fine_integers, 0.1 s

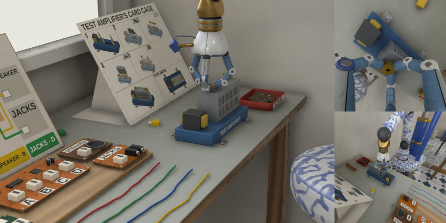R 454 125 111, 1 0 -100, 51 -86 0, 18, tips 0 -22 132, 12 8 132, -13 9 132. Camera -462 1105 503, 70 -64 -32, -68 -73 -2
45354,12485,11115,30290,8265,88,1826,0,-2167,13210,1158,841,13183,-1261,886,13157

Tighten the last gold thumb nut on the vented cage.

45069,12361,11090,31382,8,76,339,0,-1359,12806,272,335,12584,-565,189,12657
